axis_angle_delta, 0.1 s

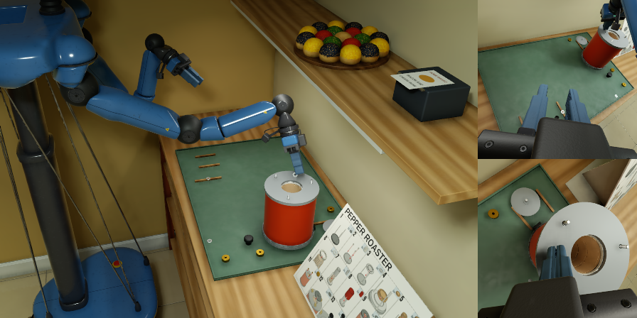R 737 -438 239, 14 -49 -86, -49 -79 37, 1. L 502 53 374, 61 -58 -54, -62 -78 13, 28. Base. Camera 157 -1654 1156, 24 80 -55, 96 -28 1

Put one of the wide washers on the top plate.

right position: 0.0 0.0 0.0; rotation: 0.97 -0.09 -0.24 0.1; gripper: 1.5
left position: 0.0 0.0 0.0
base: 0.0 0.0 0.0
